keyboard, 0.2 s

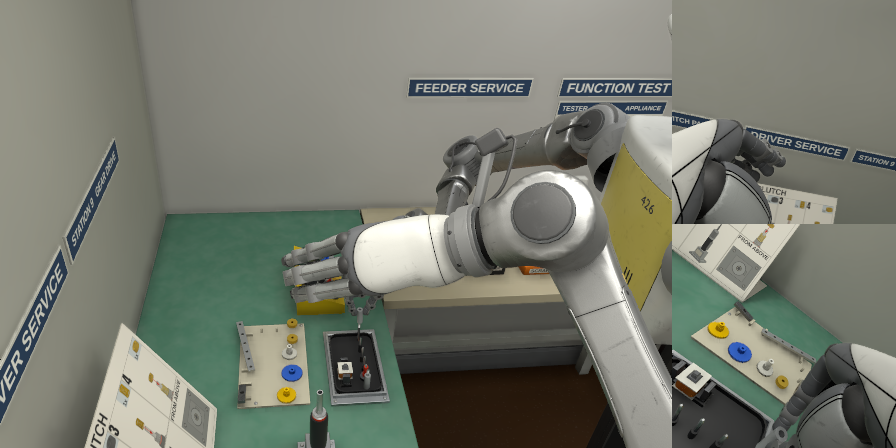R 87 869 935, -2 100 0, -99 -2 -10, 2, tips 16 37 134, 17 61 136, 7 48 68, -11 47 60. L 25 382 496, -32 67 67, 91 3 41, 104, tips 9 10 133, 25 -112 135, 7 -113 135, -11 -113 131. Camera 1776, 2 56 83, 100 -4 0

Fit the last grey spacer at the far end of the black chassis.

R> d1 f1 s1 k1 j2 x1
